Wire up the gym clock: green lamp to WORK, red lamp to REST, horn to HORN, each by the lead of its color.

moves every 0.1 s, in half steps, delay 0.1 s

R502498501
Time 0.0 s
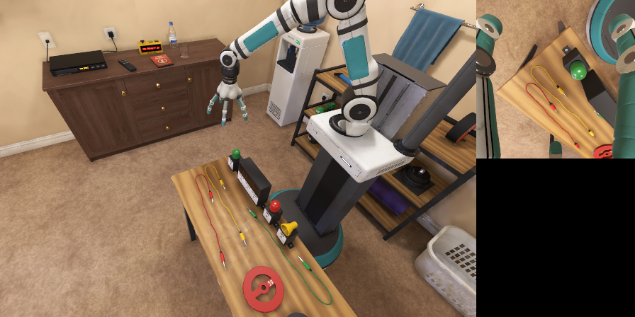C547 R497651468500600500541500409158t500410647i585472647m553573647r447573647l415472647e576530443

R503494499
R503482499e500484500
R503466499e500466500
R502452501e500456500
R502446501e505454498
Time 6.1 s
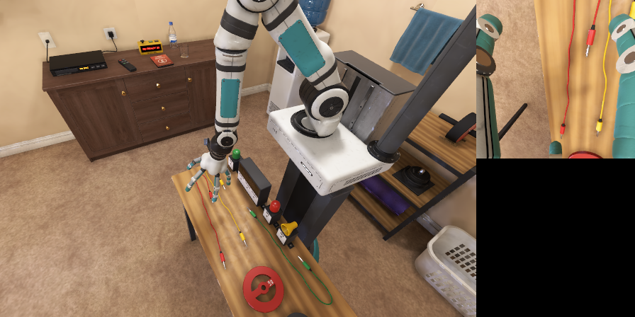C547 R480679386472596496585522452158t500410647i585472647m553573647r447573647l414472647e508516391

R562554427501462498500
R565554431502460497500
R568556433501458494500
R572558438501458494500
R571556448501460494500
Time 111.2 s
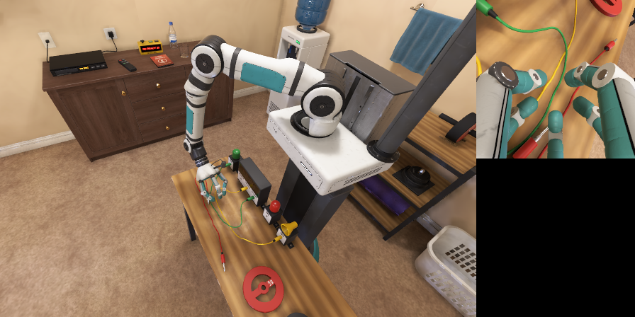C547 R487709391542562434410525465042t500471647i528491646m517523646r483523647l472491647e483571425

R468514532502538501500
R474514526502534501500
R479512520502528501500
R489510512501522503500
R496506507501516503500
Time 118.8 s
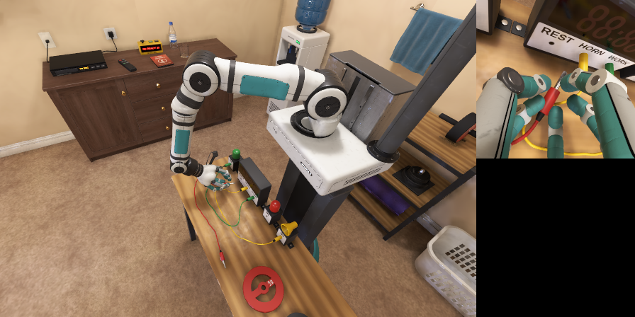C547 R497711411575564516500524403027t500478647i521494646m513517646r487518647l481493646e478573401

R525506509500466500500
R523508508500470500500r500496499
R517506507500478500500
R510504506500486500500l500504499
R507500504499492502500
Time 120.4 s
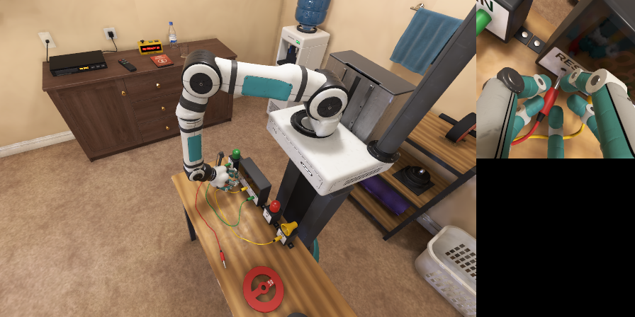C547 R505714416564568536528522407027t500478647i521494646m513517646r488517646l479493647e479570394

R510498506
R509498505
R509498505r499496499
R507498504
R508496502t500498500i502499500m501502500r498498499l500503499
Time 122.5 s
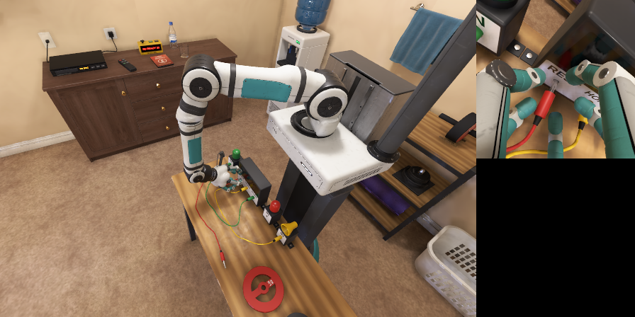C547 R508713417569561539530524408046t500469647i530490647m518525646r481525646l470491646e478573394

R474514485503502495500t500509500i491503500m495493500r505494500l508502500
R484510491t500510500i490503500m494492500r506492500l510503500
R497504498t500511500i489504500m494491500r507491500l511503500
R502502501500500500500t500506500i489504499m493491500r507490500l511504500
Rt500506500i494502499m497496500r503496500l505502500
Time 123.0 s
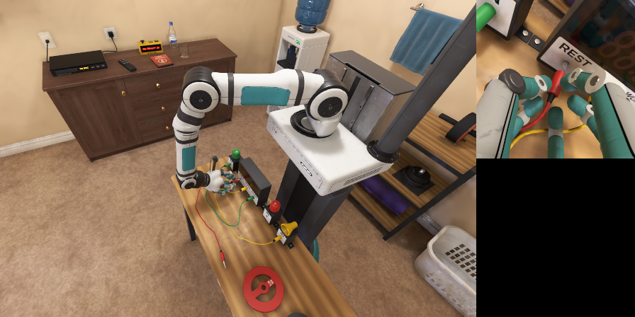C547 R502716414572558539530525408025t500481647i520494647m512517647r487517647l480493647e478580391

R503500502t500504500i495501500m497496500r503496500l505502500
R503500502t500504498i495501497m497496497r503495497l505502497
Rt500509494i486504492m492488492r509487492l514505492
R503500502t500501500i499500500m500499500r501497499l503501499
R505500503t500499501i500500501m501500501l501502500
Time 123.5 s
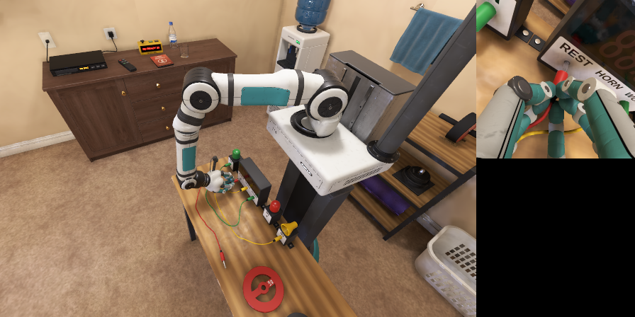C547 R502716414572557539530525408007t500489645i510497645m506509645r493511646l488495646e478580391

R507502504t500505497i492503495m495493495r505491494l509505494
R508504502t500513492i483506488m489486488r511484488l518507488
R510504503t500512493i484505489m490487490l517507489
R511500504
R514498508i484505490m492488491l517507489
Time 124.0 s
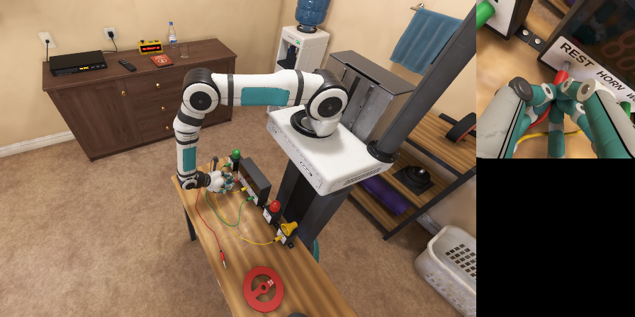C547 R503717415572558539530525408005t500491645i510497645m505508644r493511646l488495646e478581392

R516498509
R514498508i485504491l516507490
R518498508t500508495m492489492r509486490
R524500511i486503491m493489492l515507490
R527500513t500507496i486503492r509486491l515506491
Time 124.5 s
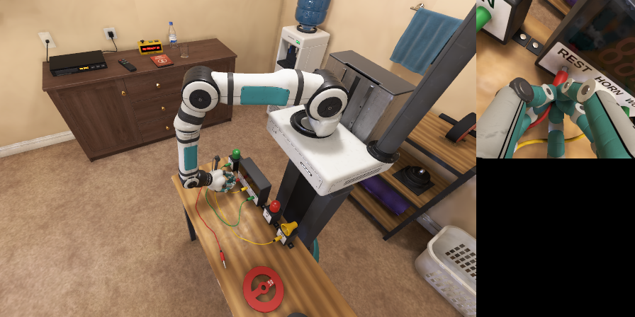C547 R505716416572558539530525408004t500492644i509498645m504508644r493510646l488495646e478579392

R526498515i487504492m494489493r509487491
R523498513m494490493
R525498512i487503492l514506491
R529498514r509487491
R532498516t500506497i488503493m495490494l514506492
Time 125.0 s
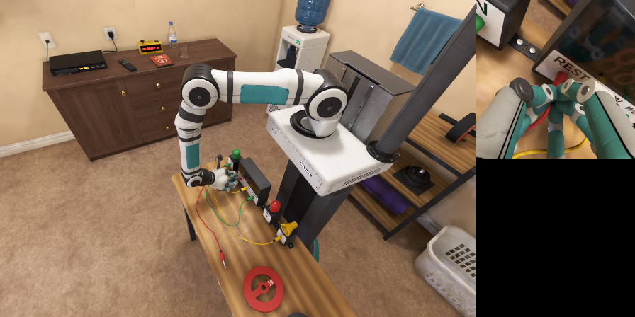C547 R507716417571558539530525408004t500492644i509498645m503508644r492511646l487495646e478578394

R532498516
hold
hold
R517500507t500505497i490501494m498490495r510487491l513506492
R508498502
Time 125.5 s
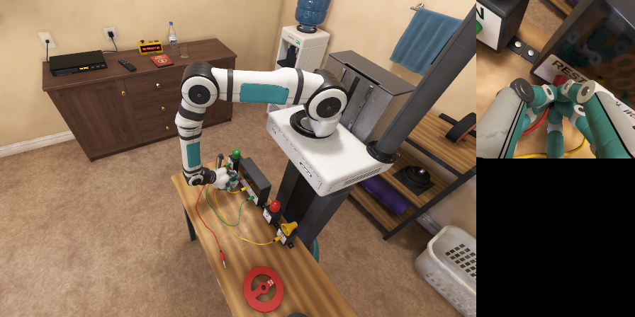C547 R508715418571559539529525408005t500492644i509499645m502509643r491512647l487494646e478577394

R502498501m498491496r510488492l512506493
R498500499t500504497i491501494m498492496r509488492
R497500498t500498499i497499497m502497498r505493494l506504495
Rt500488501i509496500m509508501r497504498l494500499
R497498501t500481502i517494502m513515503r492511500l486498500
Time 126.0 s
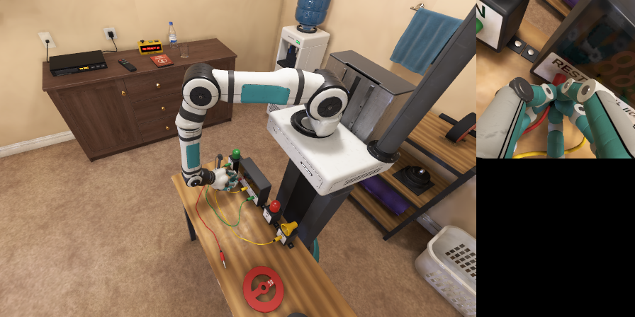C547 R507716417572558539530525408006t500490644i510498645m503508644r492512647l488493646e478579394

R497496498i516494502m512515503r491512500l485498501
R497494498m508510502r493509501
R495492497r497504501
R493488496
R491486495i501500500
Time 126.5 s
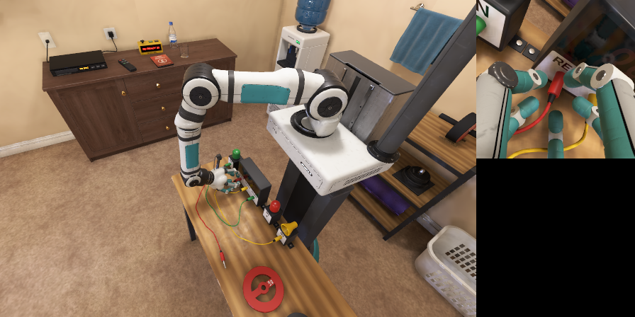C547 R506715416572557539530525408041t500472646i527491646m517523646r483523646l473491646e478578393

R493486492500506500500
R495486488500514500500
R496484482499522502500
R494482474499528502500l501500500
R494480462499532502500
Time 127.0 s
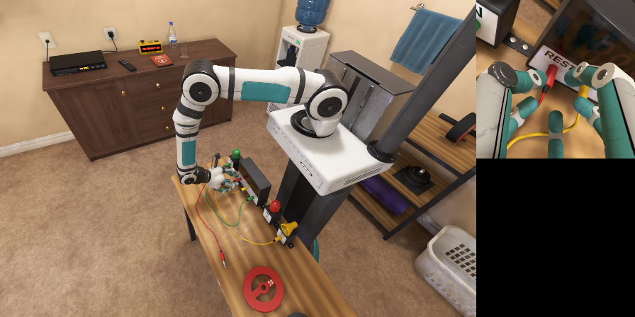C547 R504711413575558532521525406042t500472646i528491647m517524646r483524647l472491646e478575394

R494480450499536502500
R493484443499538502500
R493488439499538502500
R494490434499538502500
R496492431499538502500
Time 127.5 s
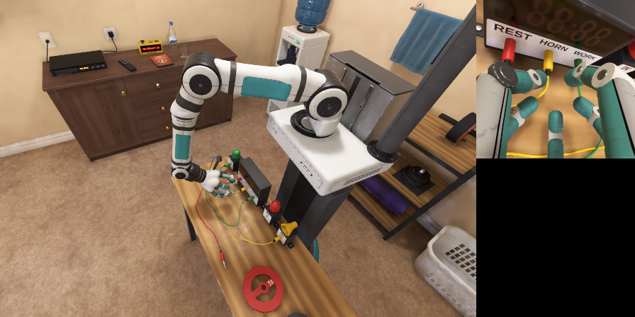C547 R502707398580559506489525404042t500472646i528491647m517524646r483524647l473491646e478571395

R495494428499538502500
R496496426499540502500
R497498425499540502500
R497500425499538502500
R498502423499538502500
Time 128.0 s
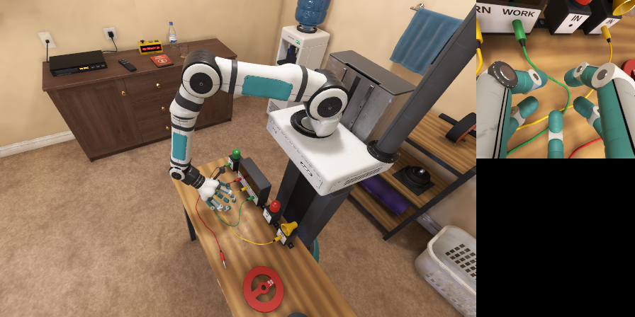C547 R500705378576561478455525414042t500472646i528491647m517524646r483524647l473491646e479569393

R498504423501538503500
R497506425501538503500
R498508427499538502500
R499510428499538502500
R500510431502540501500
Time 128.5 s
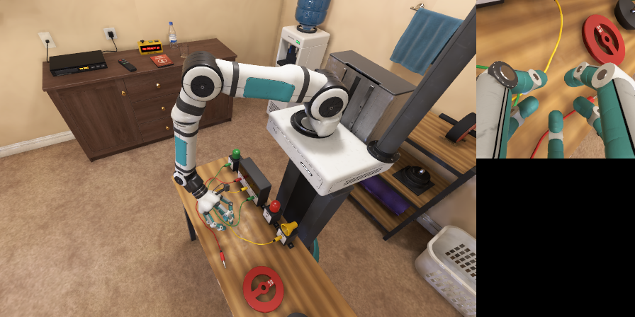C547 R498707356563562454428524435042t500472646i528491647m517524646r483524647l473491646e479568387

R500512436502540501500
R500514440499538502500
R499514444499538502500
R501516450501538503500
R502516460502534501500
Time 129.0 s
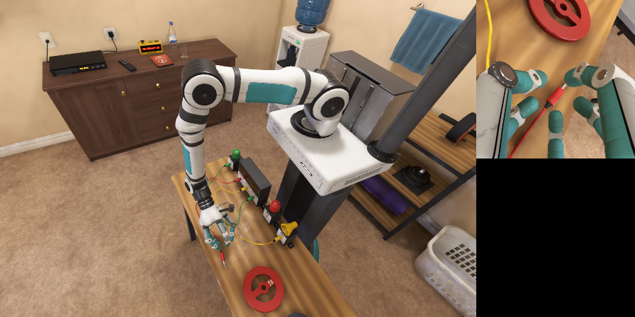C547 R497711337542563435410524465042t500472646i528491647m517524646r483524647l473491646e480570380

R502514471502530501500
R503510483499522502500
R502508492499516502500
hold
hold
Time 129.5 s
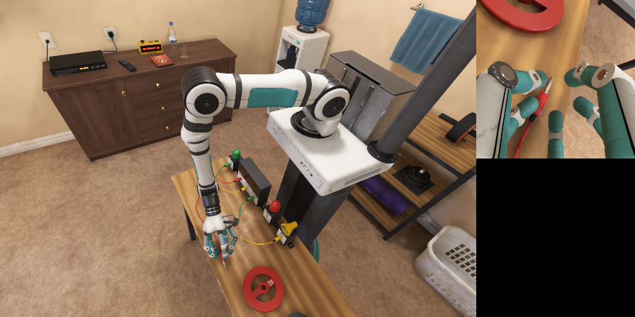C547 R496714330525564427404524488042t500472646i528491647m517524646r483524647l473491646e481572376

R500498500500500500500
hold
hold
R501504503
R500512504
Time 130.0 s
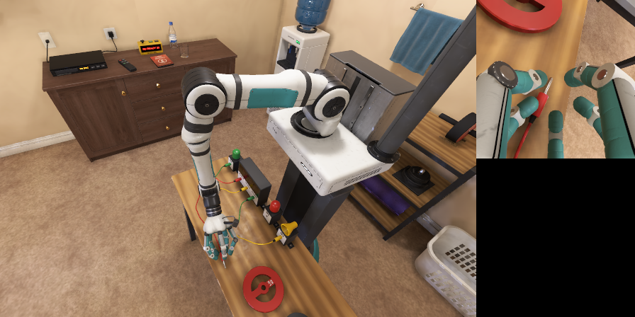C547 R496715330524564427403524489042t500472646i528491647m517524646r483524647l473491646e481572375

R501518503
R502518501
R502518501
R501516503
R501512503
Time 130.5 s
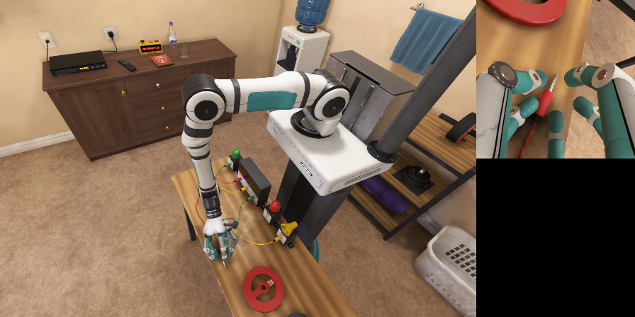C547 R496719330524564427403524489042t500472646i528491647m517524646r483524647l473491646e481577375

R502506501t500501500i499501500m499499500r501498500l501500500
R502504501t500504500i495502500m497497500r503496500l504502500
R502504501r502496500
R502504501t500504500i495501500m498496500r502496500l503502500
Rt500504500i496501500m498496500r501497500l503502500
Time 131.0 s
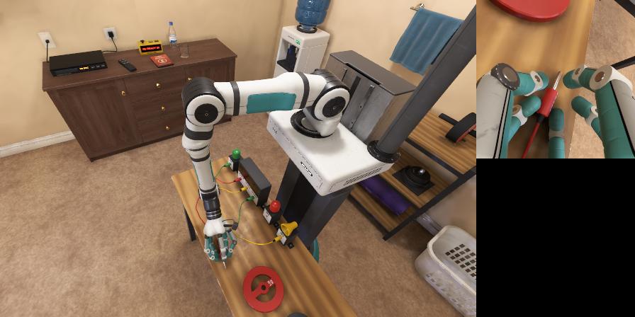C547 R496721330524565427403524489035t500475646i524492647m515522646r486520647l477491646e480579376

R502502501t500502500i497501499m499497499r501497499l501502500
Rt500504498i494502497m496495497r503494497l505503498
Ri494502497r503494497l505503497
Rt500503499l504503498
hold
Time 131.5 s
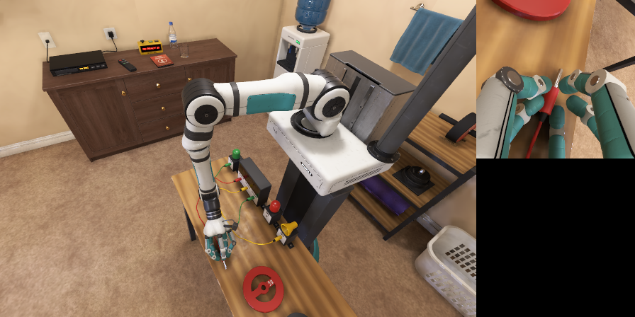C547 R496722330524565427403524489024t500480645i518494644m512516644r490517645l481492645e480580376

hold
Rl503504499
Ri499500500m499499500r500495499
hold
R502494501500496500500t500497502i505498503m502503503r496501502l497502501
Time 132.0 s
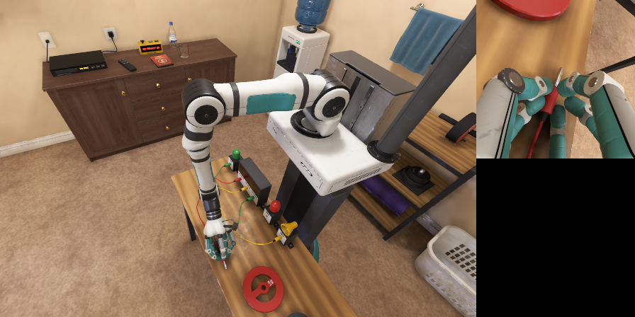C547 R496722330524564427403524489021t500481645i515495644m510515644r491517645l482492645e480580376

R502490504500492500500r495501502
R505484507500484500500r494501501l497503501
R508478509500478500500l498503501
R511474513500470500500r498498500
R516472516500464500500l500502500
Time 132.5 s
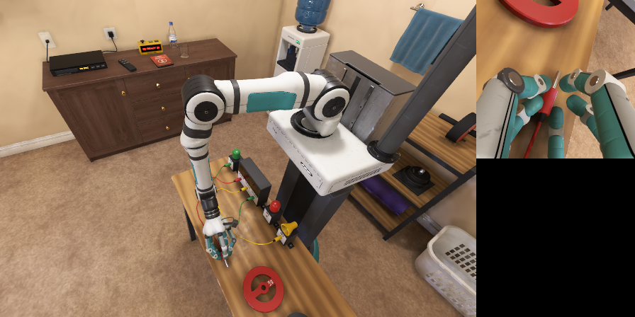C547 R497719331532564430405524479028t500479647i520493646m512517646r486520647l478493647e481577376

R517474519500464500500r500497499l501502499
R520478521500464500500l502502499
R524482523500462500500r501496499
R525484525500462500500r501496499l503502499
R526486526500462500500
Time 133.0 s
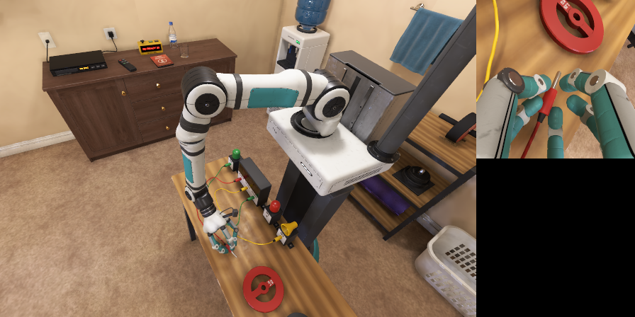C547 R503713337553565445418523448028t500478647i520493647m512517646r486519647l477493647e481571374

R526488526500462500500r501496498
R526492526500462500500l503503498
R527494529501462498500
R529496530501464498500
R530498528500464500500
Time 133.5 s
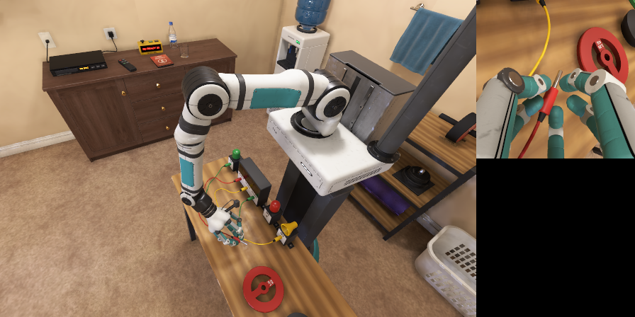C547 R510711344569564467441524423027t500478647i520493647m512517646r487518647l479492647e483570370

R532498529500462500500l502504499
R532500529500462500500r500496499
R530502528500462500500
R530504528500464500500
R530504528500464500500
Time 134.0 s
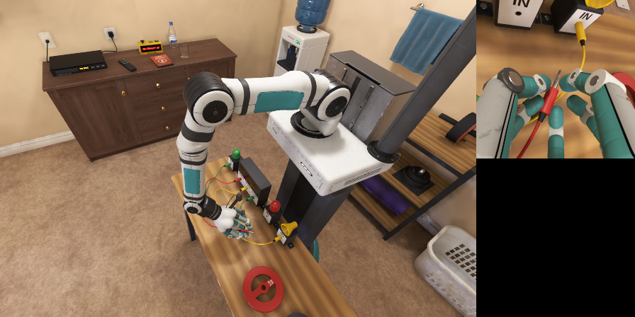C547 R518711353576564493472524407027t500478647i520493647m512517646r488518647l479493647e485570364

R531506527500462500500
R529506526500462500500l502505498
R530508524500464500500r499495498
R527508522502468501500
R521506519502472501500
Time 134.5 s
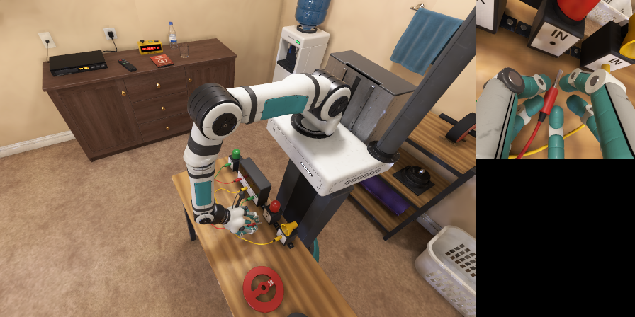C547 R526713360574564519505523403027t500478647i520493647m512517646r488518647l480493646e490571354

R515504513500478500500
R511504509500484500500l502505499
R506502506500492500500
hold
hold
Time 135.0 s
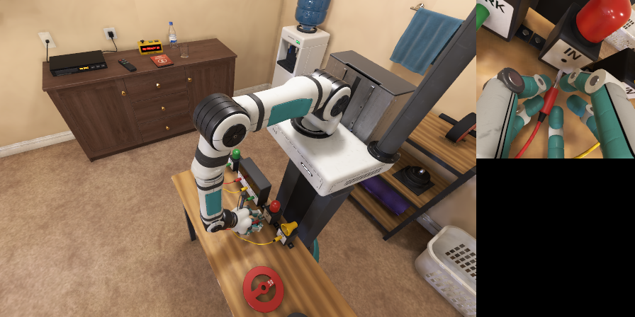C547 R530714364569564533522524406027t500478647i520493647m512517646r488518646l479493647e493573348

hold
R505496503500498500500
R509496508501494498500r499494499
R511496509502494497500
R509494508502494497500l503505498
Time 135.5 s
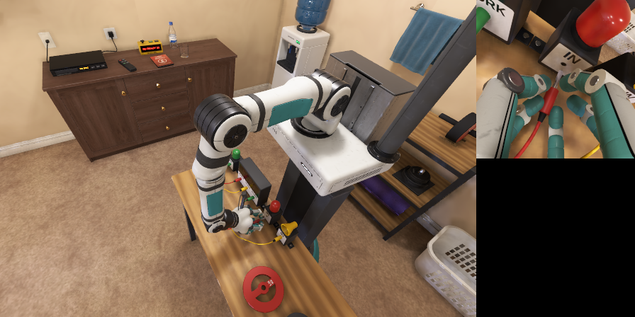C547 R531714365569563535525524406027t500478647i520493647m512517646r487518647l479493647e494572347

R509496508
R509498508
R510498506r499494498l503506498
R510498506
R509498508
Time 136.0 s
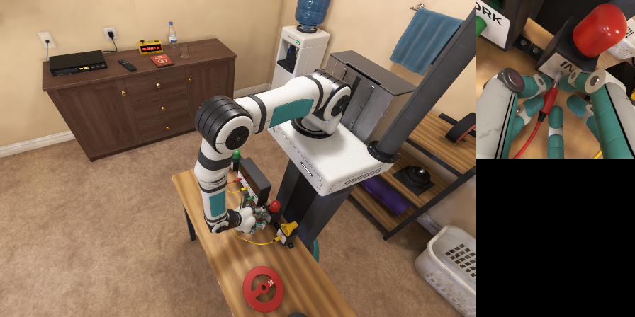C547 R534713366569562537527525407027t500478647i520493647m512517646r487518647l479493647e495573346

R508498507
R506496506
R506496506t500499500i502500500m501501500r498495498l502505498
R506496506t500498500m502502500r498496498l501505498
R507496504t500499500m501501500r498495498
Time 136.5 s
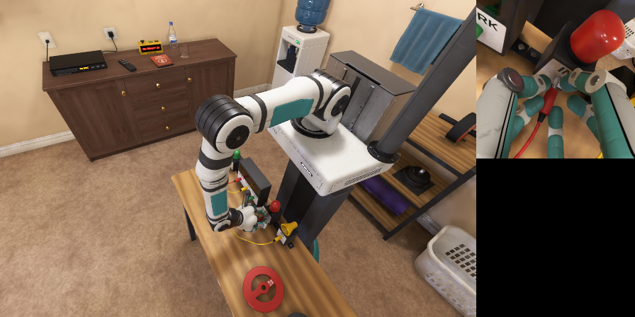C547 R535713367569562537527525407029t500478647i521493647m513518646r487518647l479493647e495572346

R507496504t500497500i503499500m502503500r497498498l499504498
R506498506t500499500i502499500m501501500r498496498
R506498506499500497500t500496500i504498500m503504500r497500498l497502499
R504498505500500496500t500498499i502499500m501501500r499498498l499502499
R501498503504500493500t500496500i504499500m503504500r497502499l497501499
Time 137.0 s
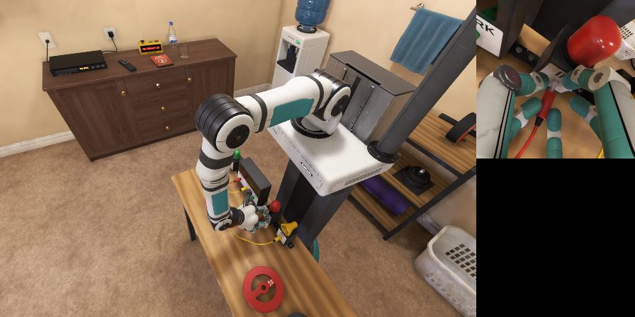C547 R536712368570562537527524407036t500474647i525492646m515521646r483519645l475494646e495572346

R497498501505500491500t500495500i505499500m503504500r497503500l495499500
Rt500496500i504499500r497504500l495498500
Rr498504501
Rr500503501l499497501
Rr501502501l501498501
hold
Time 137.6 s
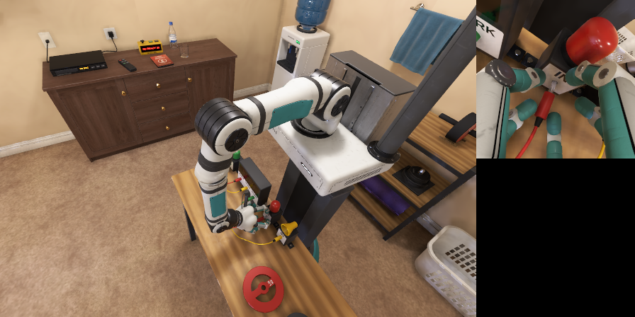C547 R536712367572558538529525408047t500469646i529491646m518525646r480525646l469491646e494574346

R491504495
R479510488500498500500t500501500i499500500m499499500l501500500
R473514487t500505500i495501500m497496500r503497500l504501500
R475512488500498500500t500508500i492502500m495493500r505494500l507502500
R486508492t500510500i490503500m494492500r506492500l510503500
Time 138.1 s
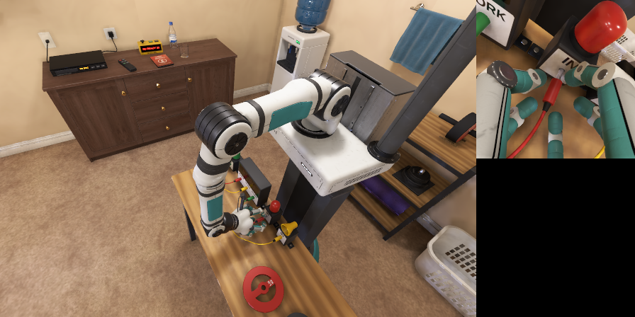C547 R531715365572557539530526408042t500472646i527491647m517523647r482524646l472491647e494577346

Rt500511500i489504500m493491500r507491500l511503500
R501500503t500511500i489504500m493490500r507491500l512503500
R501500503t500505500i495502500m497495500r506492500l505502500
Rt500504500i495502500m497495500r503496500l505502500
R503500502t500502499i496501498m498497498r502497498l504502498
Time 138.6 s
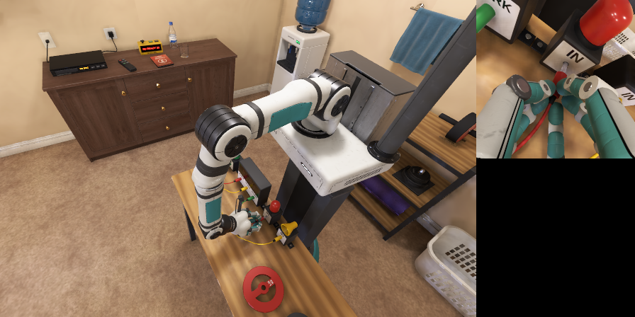C547 R530716364572557539530526408014t500486647i514495647m509512647r491513647l485495647e494578346

R502500504t500508496i488504493m493491493r506491493l512504493
R502500504t500513493i482506489m489485489r510484489l519507488
R504500505t500512493i482506489m489485489r510484489l519507488
R507502504
R507504504t500511493i483505488m490486489r509484488l518508488
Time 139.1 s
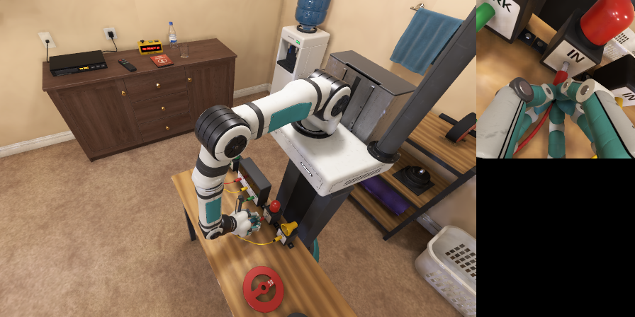C547 R530716364572557539530526408005t500491645i509497645m505508644r494511645l489495646e494578346

R506504506t500510494i485505490m491487490r509485490l517507489
R508502507t500509495i486505491m492488491r508487491l515507490
R511500509t500508495i487504491m493489492r507487491l515506491
R515498511i488504492m493490493r507488492l514506491
R517496510t500507496i488504493l513506492
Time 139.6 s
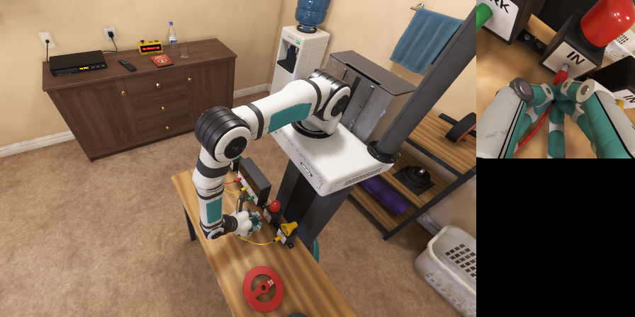C547 R532716365572557539530526408005t500491645i509497645m505508644r494511645l489495646e494579346

R519496511i489503493m494491494r506489493
R522498515t500506496
R525498517m495491494l512506492
R525498517t500506497i490503494r506490494l512506493
R524498514t500507496i489503493r506489493l513506492
